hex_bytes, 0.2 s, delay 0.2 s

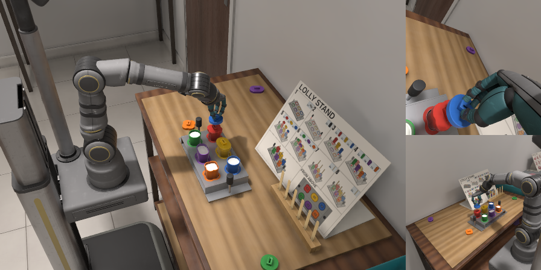R 43 883 1078, 0 100 0, 63 0 78, 9, tips 12 27 105, 21 48 106, 5 49 105. Base. Camera 1046, 0 67 74, 100 0 0

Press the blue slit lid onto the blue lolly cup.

5F373382180D7F59AFFFF800800800800800800800800800800800800
